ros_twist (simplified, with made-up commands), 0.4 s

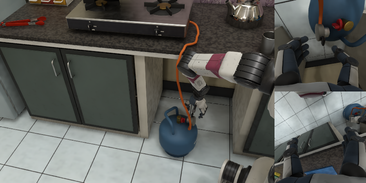R 455 69 933, 0 0 -100, 0 100 0, 126, tips 0 -75 145, 23 74 147, 0 74 147, -23 74 147. L 536 545 337, 12 12 -99, -13 99 10, 65, tips 0 42 145, 23 -41 147, 0 -40 146, -23 -41 147. Camera -555 130 1527, 59 46 -66, 58 -81 -6

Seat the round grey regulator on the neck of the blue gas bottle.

right_twist: {linear: {x: 0.000, y: 0.000, z: 0.000}, angular: {x: 0.00, y: 0.00, z: 0.00}}
right_gripper: {position: 0.126}
right_thumb: {thumb_x: 0.000, thumb_y: 0.000, thumb_z: 0.000}
right_index: {index_x: 0.000, index_y: 0.000, index_z: 0.000}
right_middle: {middle_x: 0.000, middle_y: 0.000, middle_z: 0.000}
right_ring: {ring_x: 0.000, ring_y: 0.000, ring_z: 0.000}
left_twist: {linear: {x: 0.002, y: -0.004, z: 0.001}, angular: {x: -0.02, y: -0.04, z: 0.09}}
left_gripper: {position: 0.065}
left_thumb: {thumb_x: 0.000, thumb_y: 0.000, thumb_z: 0.000}
left_index: {index_x: 0.000, index_y: 0.000, index_z: 0.000}
left_middle: {middle_x: 0.000, middle_y: 0.000, middle_z: 0.000}
left_ring: {ring_x: 0.000, ring_y: 0.000, ring_z: 0.000}
